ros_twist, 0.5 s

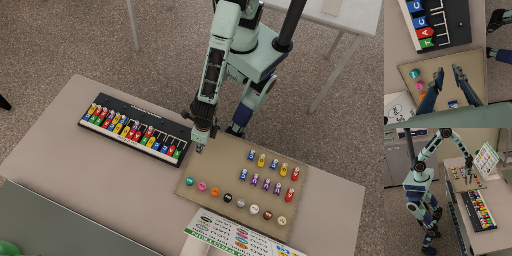R 442 178 86, 0 0 -100, -91 -41 0, 28. Base. Camera 857 513 1188, -36 -33 -87, -71 71 2

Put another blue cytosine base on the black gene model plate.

twist: {linear: {x: -0.079, y: 0.228, z: 0.001}, angular: {x: -0.01, y: -0.01, z: 0.04}}
gripper: {position: 0.028}
cmd_vel: {linear: {x: 0.000, y: 0.000}, angular: {z: 0.000}}
